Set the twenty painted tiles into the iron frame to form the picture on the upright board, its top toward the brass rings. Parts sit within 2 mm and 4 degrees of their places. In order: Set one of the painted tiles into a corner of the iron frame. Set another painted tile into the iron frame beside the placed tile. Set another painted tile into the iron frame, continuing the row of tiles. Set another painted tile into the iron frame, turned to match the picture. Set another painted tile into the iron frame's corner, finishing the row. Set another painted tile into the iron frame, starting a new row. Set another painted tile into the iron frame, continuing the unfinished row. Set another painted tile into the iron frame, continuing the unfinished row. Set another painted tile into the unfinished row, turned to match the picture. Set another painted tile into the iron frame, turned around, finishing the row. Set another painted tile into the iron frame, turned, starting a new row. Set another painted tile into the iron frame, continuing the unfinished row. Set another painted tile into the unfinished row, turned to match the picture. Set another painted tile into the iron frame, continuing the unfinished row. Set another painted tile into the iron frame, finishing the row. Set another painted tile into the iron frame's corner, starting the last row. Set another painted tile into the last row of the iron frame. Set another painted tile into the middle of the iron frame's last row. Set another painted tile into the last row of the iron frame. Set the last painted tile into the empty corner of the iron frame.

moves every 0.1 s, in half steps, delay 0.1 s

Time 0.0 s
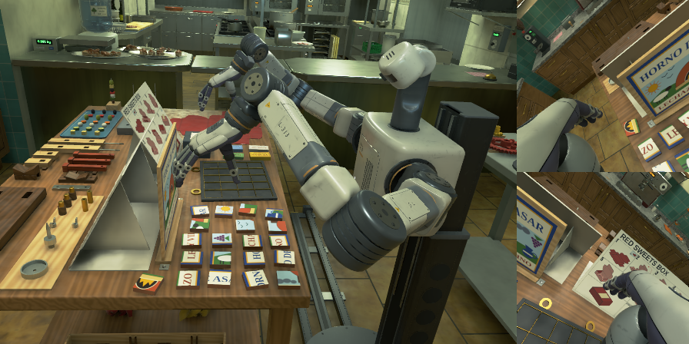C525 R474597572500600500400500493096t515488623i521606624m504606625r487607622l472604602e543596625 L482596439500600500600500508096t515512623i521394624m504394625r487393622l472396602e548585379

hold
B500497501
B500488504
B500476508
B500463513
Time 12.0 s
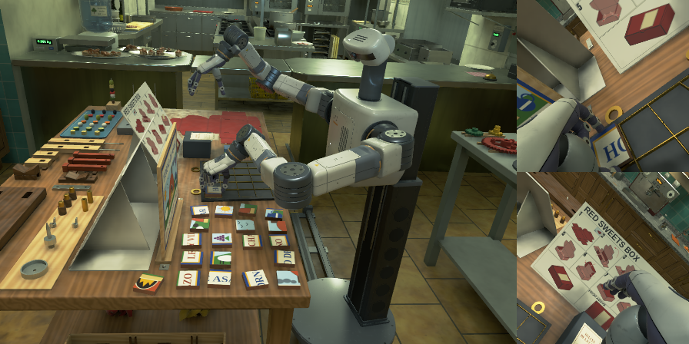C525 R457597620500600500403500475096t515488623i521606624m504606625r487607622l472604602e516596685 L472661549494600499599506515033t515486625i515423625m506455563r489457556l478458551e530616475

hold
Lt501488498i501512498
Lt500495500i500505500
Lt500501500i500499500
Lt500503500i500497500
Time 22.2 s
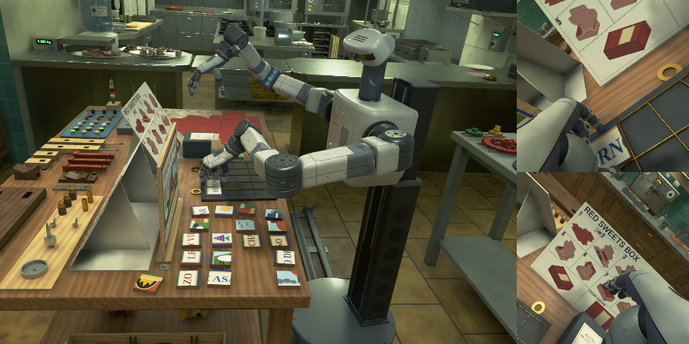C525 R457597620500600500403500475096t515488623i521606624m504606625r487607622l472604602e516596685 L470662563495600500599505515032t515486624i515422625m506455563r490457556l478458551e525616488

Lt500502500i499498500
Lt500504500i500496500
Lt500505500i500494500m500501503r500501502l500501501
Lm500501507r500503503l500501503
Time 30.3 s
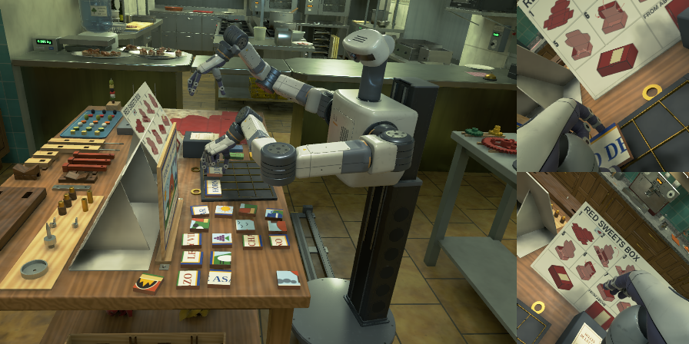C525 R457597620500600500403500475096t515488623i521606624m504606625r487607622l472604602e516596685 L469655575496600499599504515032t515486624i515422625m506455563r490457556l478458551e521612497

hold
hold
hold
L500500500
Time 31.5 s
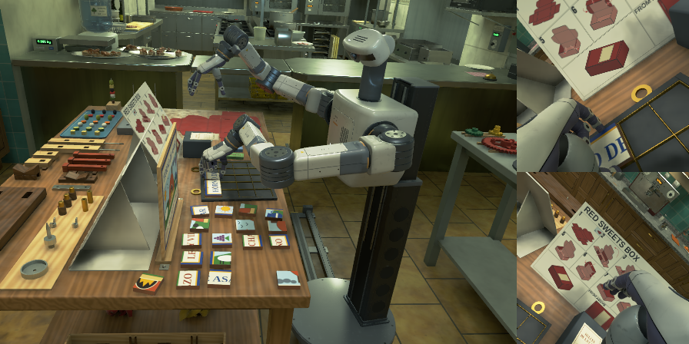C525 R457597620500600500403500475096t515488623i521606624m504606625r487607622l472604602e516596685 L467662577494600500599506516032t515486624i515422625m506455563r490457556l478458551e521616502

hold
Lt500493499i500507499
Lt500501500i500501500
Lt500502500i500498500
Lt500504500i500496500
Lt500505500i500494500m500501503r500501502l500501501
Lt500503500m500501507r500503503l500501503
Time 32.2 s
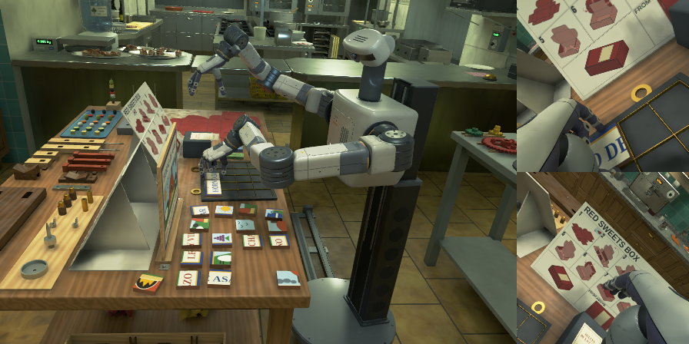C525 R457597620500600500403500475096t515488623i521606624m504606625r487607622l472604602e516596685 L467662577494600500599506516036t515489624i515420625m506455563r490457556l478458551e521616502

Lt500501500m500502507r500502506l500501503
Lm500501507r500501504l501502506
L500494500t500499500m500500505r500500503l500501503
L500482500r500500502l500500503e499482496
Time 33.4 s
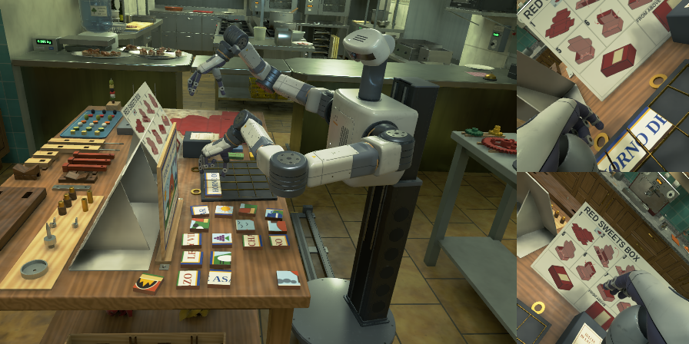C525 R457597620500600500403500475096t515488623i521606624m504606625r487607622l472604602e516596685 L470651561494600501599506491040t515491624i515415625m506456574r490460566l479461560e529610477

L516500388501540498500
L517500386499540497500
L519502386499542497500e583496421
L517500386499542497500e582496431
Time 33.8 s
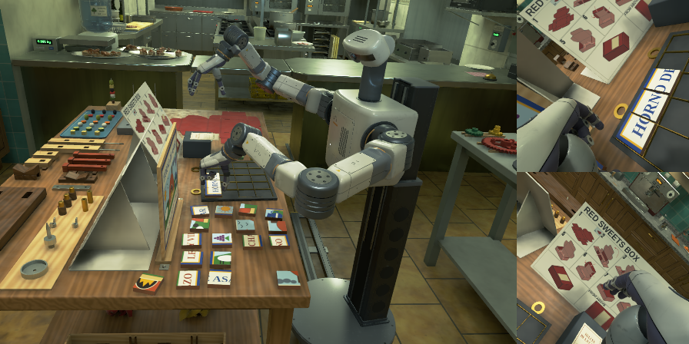C525 R457597620500600500403500475096t515488623i521606624m504606625r487607622l472604602e516596685 L474651535496600502592504460040t515491624i515415625m506456574r490460566l479461560e545611455

L517500386500540500500e576498444
L517502386499540497500
L517500386498542499500
L516500388498542499500
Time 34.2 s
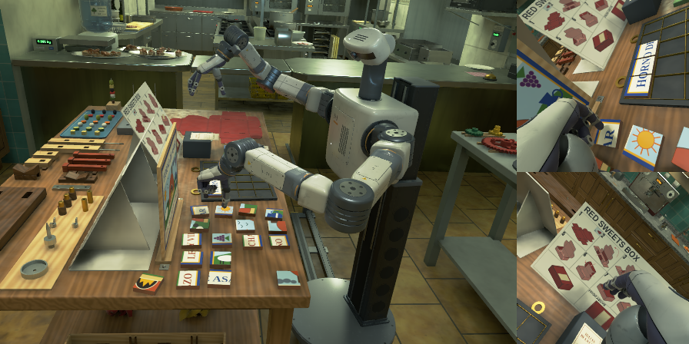C525 R458597620500600500403500475096t515488623i521606624m504606625r487607622l472604602e516596685 L478651511498600502577503436040t515491624i515415625m506456574r490460566l479461560e561611443

L518500388498540499500
L516500388499540497500
L516502388499542497500
L517502386498542499500e505498497
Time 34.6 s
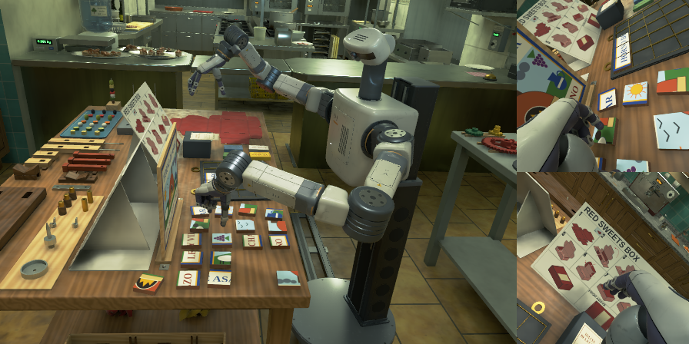C525 R458597620500600500403500475096t515488623i521606624m504606625r487607622l472604602e516596685 L481651488499600502555502417040t515491624i515415625m506456574r490460566l479461560e569613439

L519502386498542499500e496490501
L519506386498542499500
L516512388498542499500
L516522388496540499500
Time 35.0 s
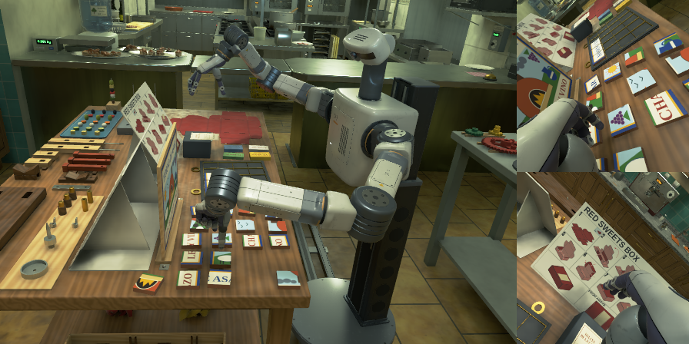C525 R458597620500600500403500475096t515488623i521606624m504606625r487607622l472604602e516595685 L485651464499600502528502404040t515491624i515415625m506456574r490460566l479461560e569612439

L514526402496536499500
L511530432496526499500
L505526464496516499500
L502516486
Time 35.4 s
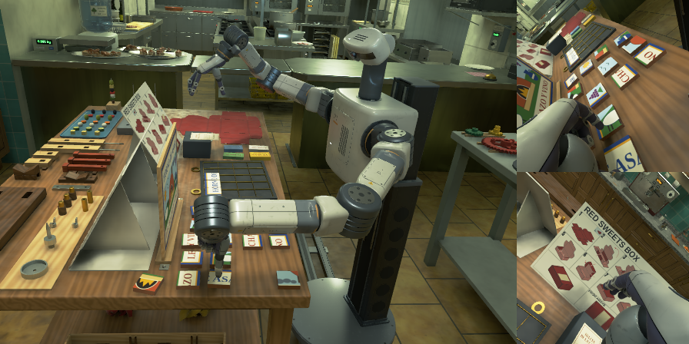C525 R457597620500600500403500475096t515488623i521606624m504606625r487607622l472604602e516596685 L488656444500600501504501400040t515491624i515415625m506456574r490460566l479461560e562613443

hold
L500500500
hold
hold
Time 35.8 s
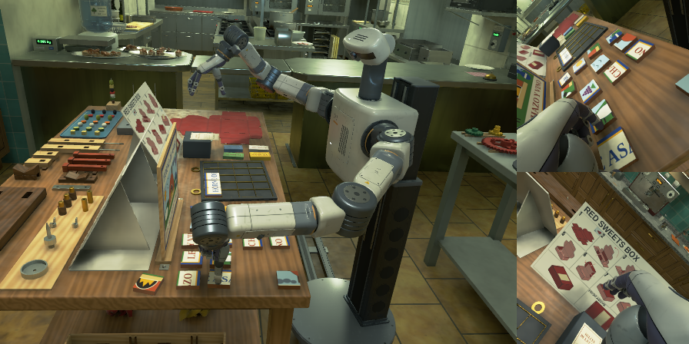C525 R457597620500600500403500475096t515488623i521606624m504606625r487607622l472604602e516596685 L488658442500600500501500400040t515491624i515415625m506456574r490460566l479461560e560613444

L498514499
L498526499
L500528500
L500522500
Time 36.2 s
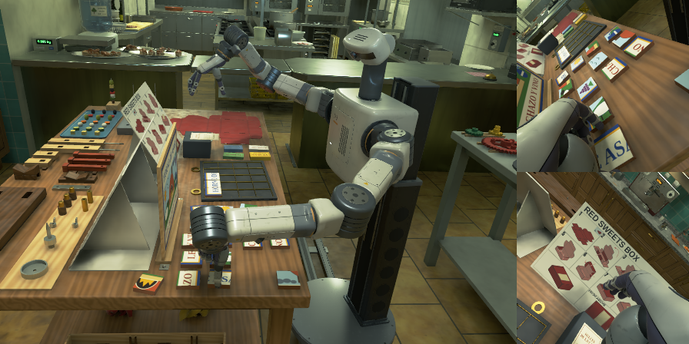C525 R457597620500600500403500475096t515488623i521606624m504606625r487607622l472604602e516596685 L488662442500600500501500400040t515491624i515415625m506456574r490460566l479461560e560614444

L500512500
hold
L500500500
hold
Lt500495500i500505500
hold
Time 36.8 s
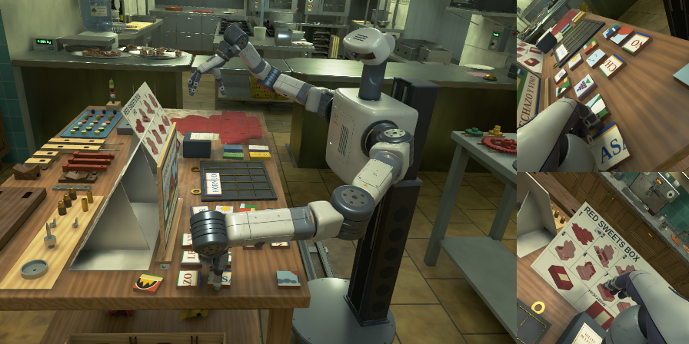C525 R457597620500600500403500475096t515488623i521606624m504606625r487607622l472604602e516596685 L488664442500600500501500400040t515491624i515415625m506456574r490460566l479461560e560615444

hold
Lt500496500i500505500
Li501500500
Lt501488499i501513499m500500499r500500499l500500499
Lt502474495i503527494m500500497r500500497l500500497
Lt503464490i504538489l501500497
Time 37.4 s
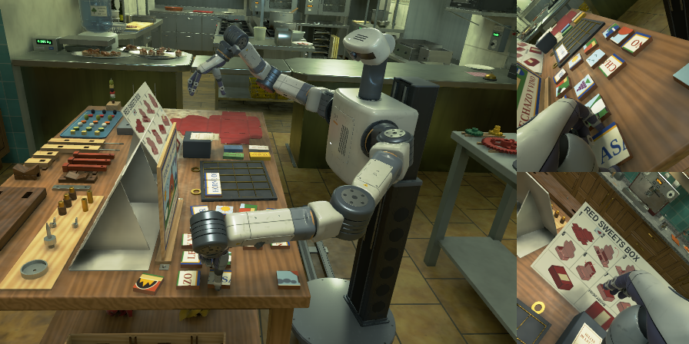C525 R457597620500600500403500475096t515488623i521606624m504606625r487607622l472604602e516596685 L488664442500600500501500400032t515485624i515420626m506456574r490460566l479461559e560615444

L500498500t503467492i504533491m500500497r500500497
L500488500t503470493i504530492m500500497r500500497l501499497
L499476502t502476495i504525495m500500497
L498460514500494500500t501482497i501519497m500500497r500500497e511478491
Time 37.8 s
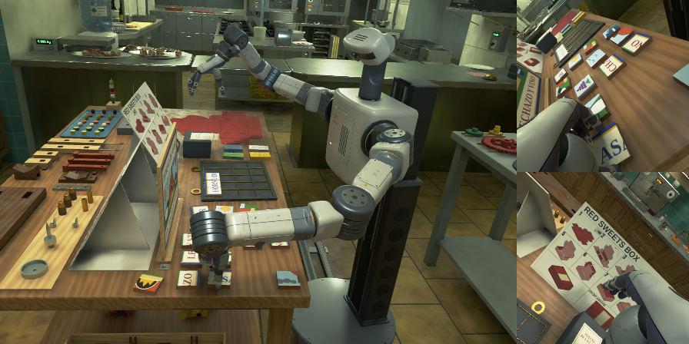C525 R457597620500600500403500475096t515488623i521606624m504606625r487607622l472604602e516596685 L488663442500600500501500400030t515484624i515422625m506456570r490460562l479461556e560615444

L495450530500488500500t501487498i501514498m500500497r500499497l500500498
L491450556502476501500t501490499i500511499m500500497l500500498
L487462582502468501500t501492499i501509499m500500497r500499498
L485478602502464501500l500499499
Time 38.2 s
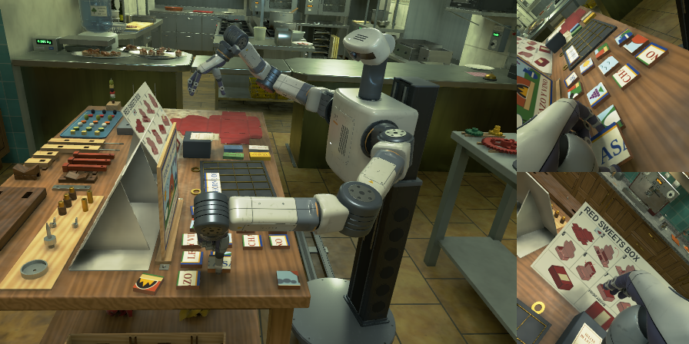C525 R457597620500600500403500475096t515488623i521606624m504606625r487607622l472604602e516596685 L487654448500600500510500401031t515485624i515421626m506456566r490459558l479460553e563612441

L484488612502462501500t501488498i501512498m500499498r499499499l500499499
L483496616502462501500t500485498i501515498e519502491
L483498616502462501500t501482497i502517497r500499499l500499499e508496496
L483500616502462501500r500499499e497500501
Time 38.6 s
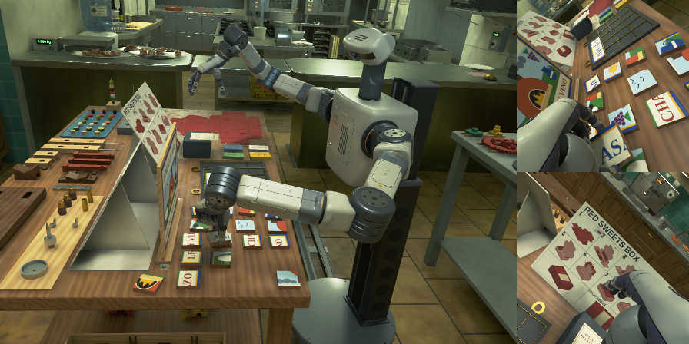C525 R457597620500600500403500475096t515488623i521606624m504606625r487607622l472604602e516596685 L484651470500600501536500407032t515485624i515422625m506455563r490459557l478459552e569612439

L483500616503462503500e486498506
L482502618503462503500i501517497r500499499e478496510
L481500616501462503500e468492515
L481500616502462501500e455490524
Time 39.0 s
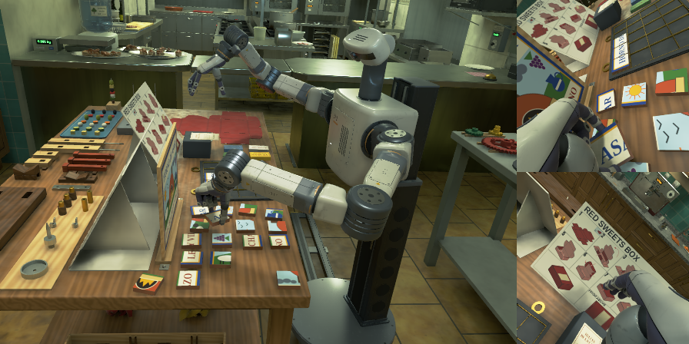C525 R457597620500600500403500475096t515488623i521606624m504606625r487607622l472604602e516596685 L480651494499600501560502420032t515485624i516422625m506455563r490458556l478458551e567612440

L483500616502462501500
L483498616501462503500
L482498618501462503500t501484498i501516498
L483500614501462503500
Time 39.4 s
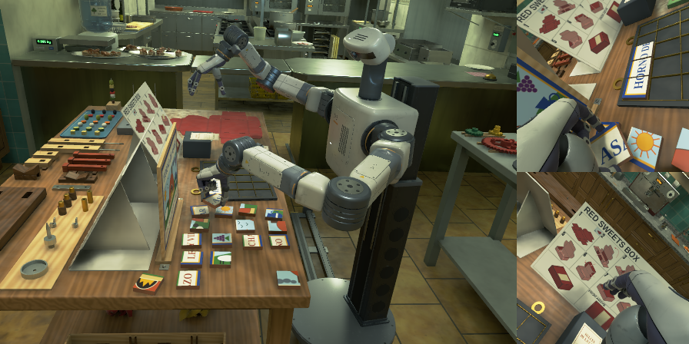C525 R457597620500600500403500475096t515488623i521606624m504606625r487607622l472604602e516595685 L476651519498600502579503438032t515485624i515422625m506455563r490457556l478458551e556610446

L481498614501462503500e421494572
L483500616502462501500e420494582
L482498618502462501500t501486498i502514498e420490595
L482500618499462502500t501487498i502513498
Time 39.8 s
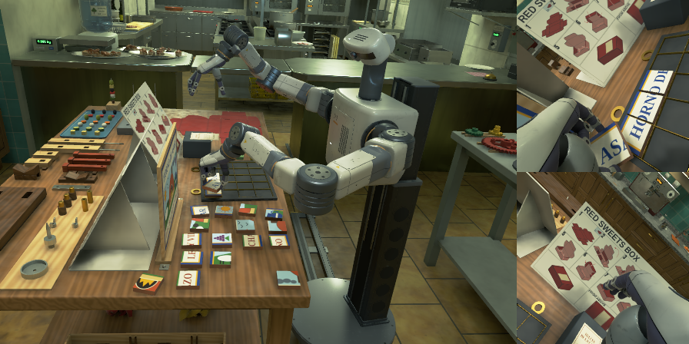C525 R457597620500600500403500475096t515488623i521606624m504606625r487607622l472604602e516596685 L473651542497600502592504461032t515485624i514422626m506455563r490457556l478458551e540609460

L483500616499462502500
L483504614499462502500i501512498
L483508614499462502500t500486498i501513498
L483514614499464502500t500485498i501515498e461500641
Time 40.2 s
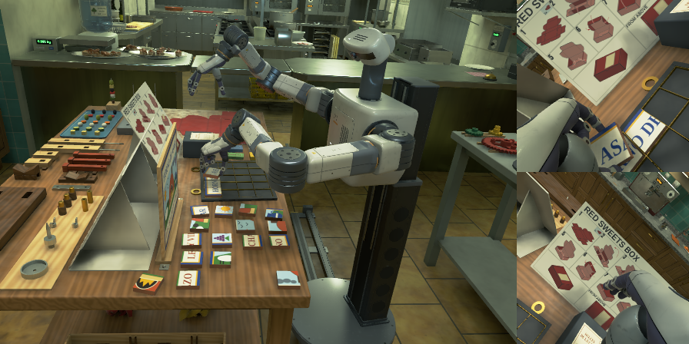C525 R457597620500600500403500475096t515488623i521606624m504606625r487607622l472604602e516596685 L469651566496600501599504487032t515485624i515422625m506455563r490457556l478458551e525608484

L485520610499464502500t501483498i502516498e474498637
L488524584501472503500
L493526556501482503500
L495516524500490500500t501485498
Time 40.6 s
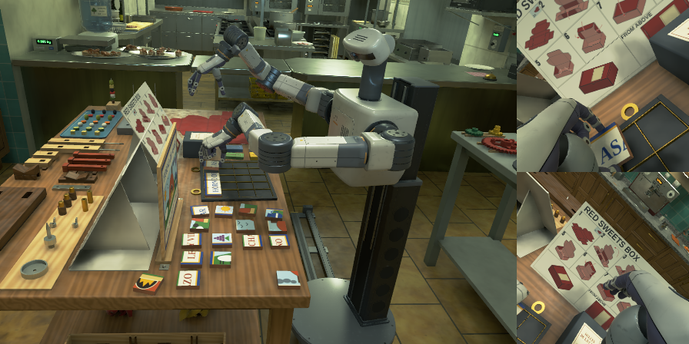C525 R457597620500600500403500475096t515488623i521606624m504606625r487607622l472604602e516596685 L466655588495600499599505512032t515485624i515421626m506455563r490457556l478458551e519609511

hold
L500500500
hold
hold
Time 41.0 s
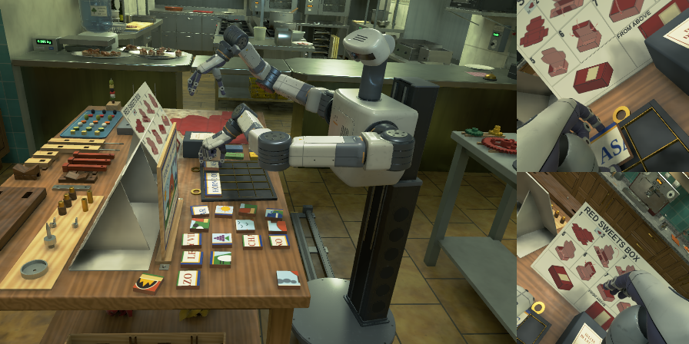C525 R457597620500600500403500475096t515488623i521606624m504606625r487607622l472604602e516596685 L465657591495600499599505516032t515485624i515421626m506455563r490457556l478458551e519610516

L500508500501500503500
L502516501
L502522501
L500520500t501486498i501515498
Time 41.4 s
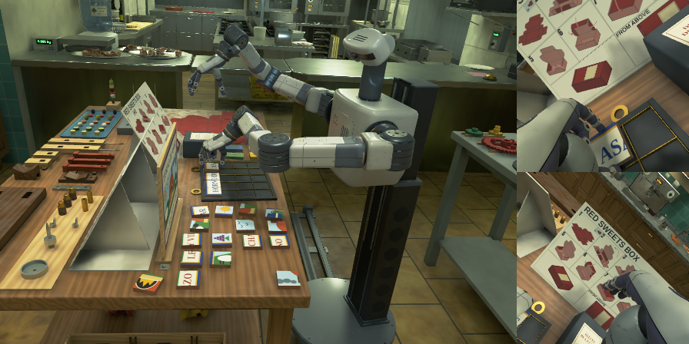C525 R457597620500600500403500475096t515488623i521606624m504606625r487607622l472604602e516596685 L465659592494600500598506516032t515485624i515421626m506455563r490457556l478458551e519611516

L500514500
L500508500
hold
hold
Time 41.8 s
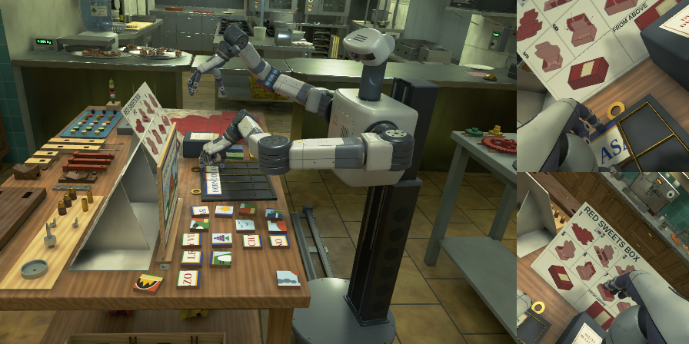C525 R457597620500600500403500475096t515488623i521606624m504606625r487607622l472604602e516596685 L465662592494600500598506516032t515485624i515421626m506455563r490457556l478458551e519613516

hold
Lt501493499i501508499
Lt499500500i500500501
Lt500502500i500498500
Lt500504500i500496500
Lt500506500i500495499m500501503r500501502l500501501
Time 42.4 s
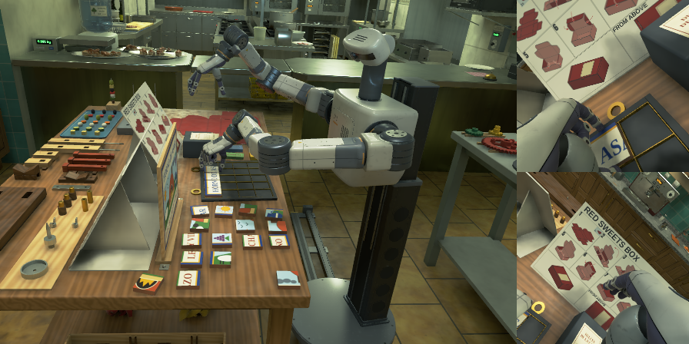C525 R457597620500600500403500475096t515488623i521606624m504606625r487607622l472604602e516596685 L465662592494600500598506516034t515486624i515419626m506455563r490457556l478458551e519613516

Lm500501506r500503503l500501504
Lt500502500i500498500r500502506l500501503
Lm500500506r500501504l501501505
L500494500m500500505l500500503
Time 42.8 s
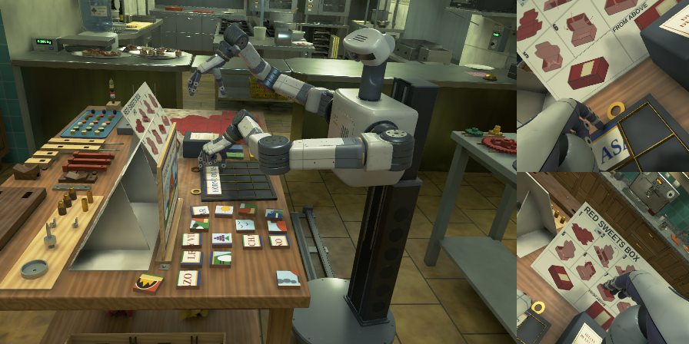C525 R457597620500600500403500475096t515488623i521606624m504606625r487607622l472604602e516596685 L465662592494600500598506516041t515492624i515415625m506456568r490460559l478460554e519613516

L500484500m500500504r500500502l500500503
L500470494500506500500m500500503r500500502l500500502
L500460481500514500500r500500502
L498458458501528498500r500500502
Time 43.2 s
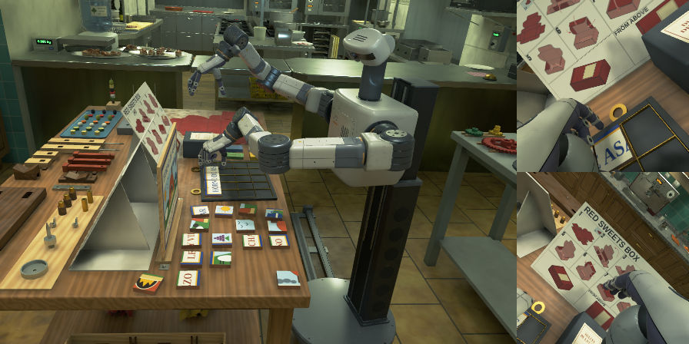C525 R457597620500600500403500475096t515488623i521606624m504606625r487607622l472604602e516596685 L465659591494600500599506515041t515491624i515415626m506456573r490460563l478460558e519612515

L498464432501546498500r500500502l501500501e511482397
Re500496500 L498474411501558498500r500500502e521484371
L500486399499560496500l500501501
L500496393499560496500l500501501
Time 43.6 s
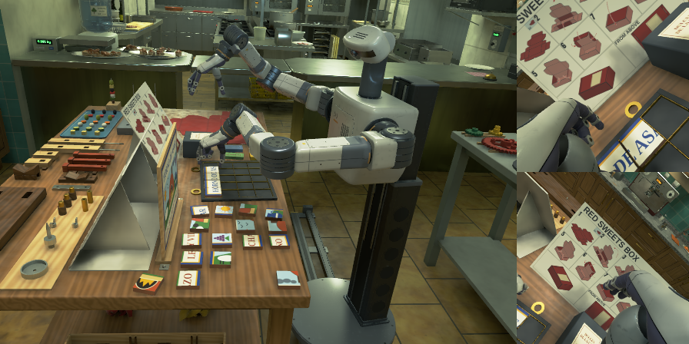C525 R457597620500600500403500475096t515488623i521606624m504606625r487607622l472604602e517595685 L465651579495600501599505486041t515491624i515415626m506456574r490460565l479460559e521608496

L498496393501560498500
L498502391501562498500
L498502391499562497500
L498502393499560497500
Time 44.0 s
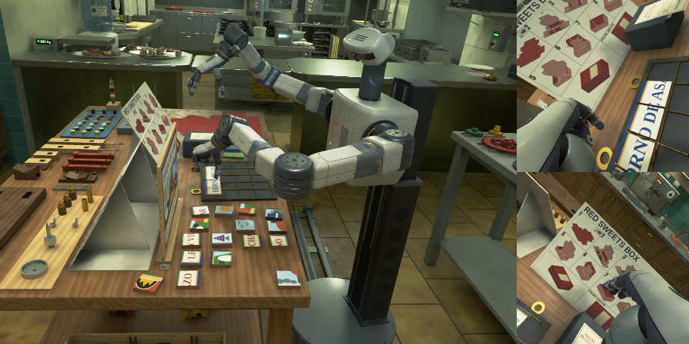C525 R457597620500600500403500475096t515488623i521606624m504606625r487607622l472604602e516595685 L465651557497600502584503446041t515491624i515415626m506456574r490460566l479461560e531610472

L498506393499560497500
L498512393498562499500
L499520395496562499500
L499526410496554499500e509512492
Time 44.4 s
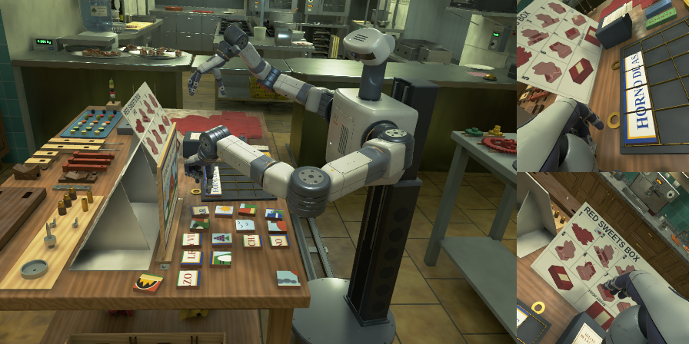C525 R457597620500600500403500475096t515488623i521606624m504606625r487607622l472604602e516595685 L465652535499600502553502415041t515491624i515415626m506456574r490460566l479461560e539614462

L499532437498540499500
L499526464498524499500
L500514485
hold
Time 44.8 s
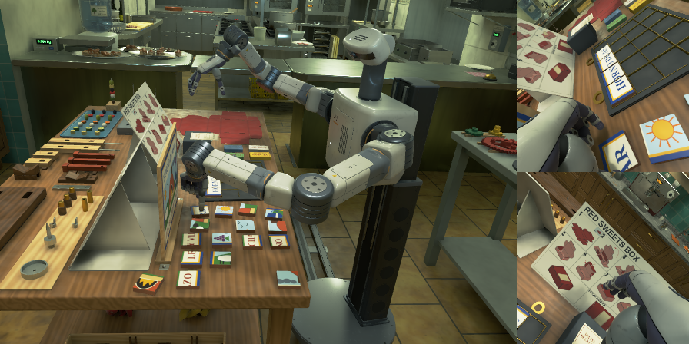C525 R457597620500600500403500475096t515488623i521606624m504606625r487607622l472604602e516595685 L465658520500600501526501404041t515491624i515415626m506456574r490460566l479461560e541617461

L500500500
hold
L500508500
L500520500
L501528498
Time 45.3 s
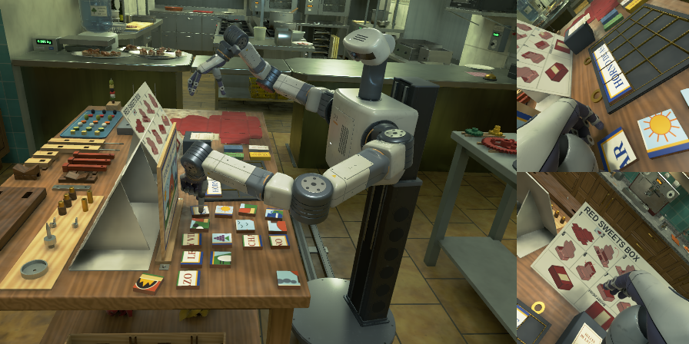C525 R457597620500600500403500475096t515488623i521606624m504606625r487607622l472604602e516595685 L465658520500600500525500403041t515491624i515415626m506456574r490460566l479461560e541617461

L501528498
L500520500
hold
hold
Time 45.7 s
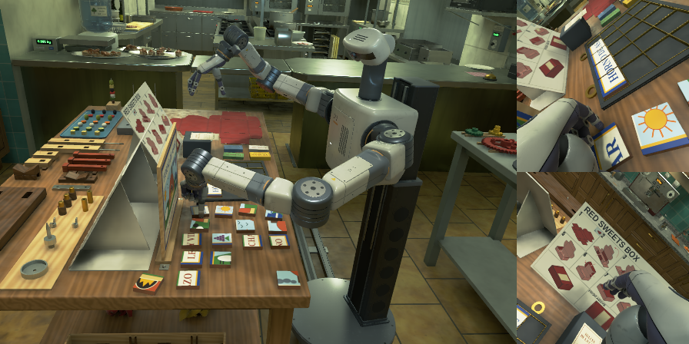C525 R457597620500600500403500475096t515488623i521606624m504606625r487607622l472604602e516595685 L465664519500600500526500403041t515491624i515415626m506456574r490460566l479461560e541620461

L500500500
hold
Lt500495500i500504500
hold
Li500504500
Lt500496500i500505500
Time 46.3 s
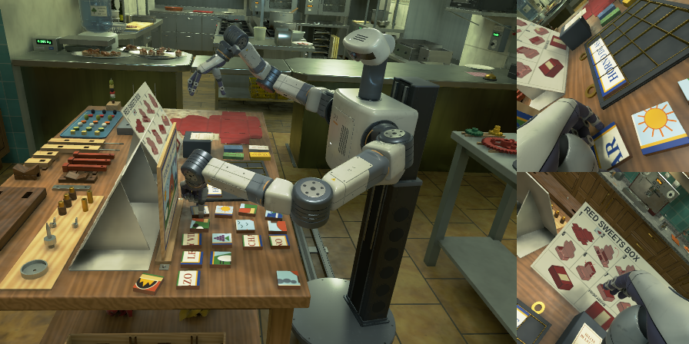C525 R457597620500600500403500475096t515488623i521606624m504606625r487607622l472604602e516595685 L465664520500600500525500403036t515488624i515418626m506456574r490460566l479461560e541620461

Li500505500
Lt500501500i500501500
Lt501487498i502513498m500500499r500500499l500500499
Lt502472494i503527494m500500497r500500497l501500497
Lt503463490i504535490
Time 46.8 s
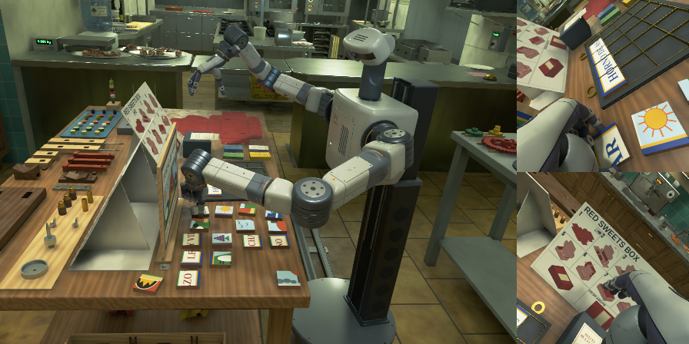C525 R457597620500600500403500475096t515488623i521606624m504606625r487607622l472604602e516595685 L465664520500600500526500403032t515486624i515421625m506456574r490460565l479461559e541620461

Lt502468492i503531492m500500497r500500497l501499497
L500492500t502471494i503529493m500500497r500500497l501500497
L500482500t502476495i503525495m500500497
L500466506t501481497i502519497m500500497r500500497l500500498
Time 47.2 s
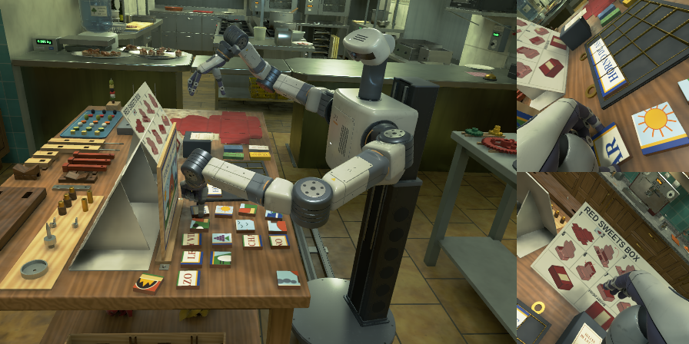C525 R457597620500600500403500475096t515488623i521606624m504606625r487607622l472604602e516595685 L465663519500600500526500403030t515485624i515422625m506456570r490460561l479461555e541620461

L500452519t501486498i502514498m500500497r500500497l500500498
L499448544498502499500t501490499i501511499m500500497l500500498
L497456570496504499500t500492499i500509499m500500497r499499498l500499498e469468532
L496470593496504499500t500491499m500500497
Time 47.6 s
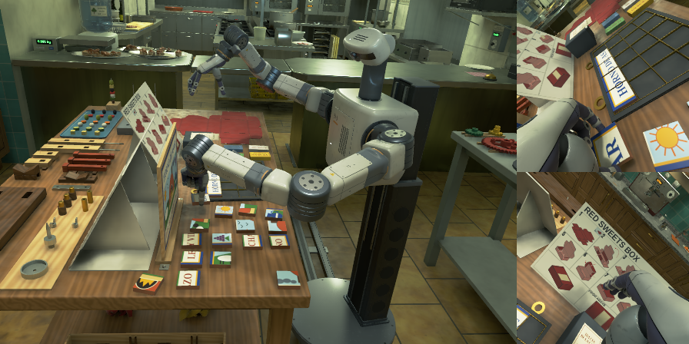C525 R458597620500600500403500475096t515488623i521606624m504606625r487607622l472604602e516595685 L465654525500600499525499403032t515485624i515421625m506456566r491460558l479461553e539616463

L496482608496504499500t501486498i501513498m500499498
L497494612t501483498i502516498m500499498r500499499l500499499
L497498610496502499500
L499500611496504501500r500499499l500499499e462490574
